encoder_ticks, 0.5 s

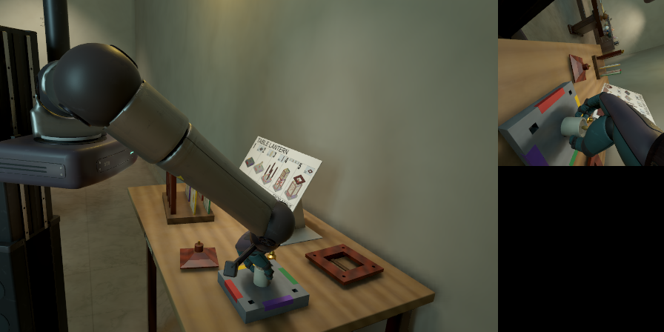R joints 51 86 50 87 -21 51 -155, 493 20 865, 35 37 -86, -72 70 1, 32, tips 16 20 124, 24 67 125, 7 67 125, -10 43 56, -22 41 51. Torso joints 832. Base. Camera 507 -671 1294, -8 96 -26, 99 10 7
2626,3024,2621,3043,1811,2626,284,32,16,20,124,24,67,125,7,67,125,-10,43,56,-22,41,51,832,0,0,2048

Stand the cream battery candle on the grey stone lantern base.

2626,3023,2622,3043,1812,2627,286,57,15,9,125,24,82,126,7,82,125,-10,40,59,-22,40,55,832,0,0,2048
